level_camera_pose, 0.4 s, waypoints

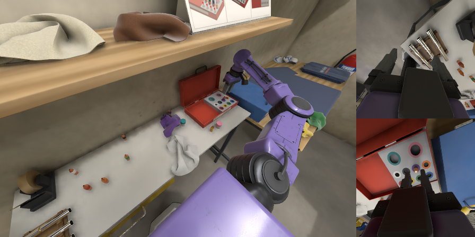R 311 449 644, -5 99 11, 88 -1 47, 26. L -465 431 -101, 1 100 0, 21 0 98, 94. Base. Head -38 48. Camera 553, 0 74 67, 100 0 0
R578612411495599511588499547026 L384608225501600500521500598094 B500500500 E500500

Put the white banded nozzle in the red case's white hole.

R571611405494599512587500549035
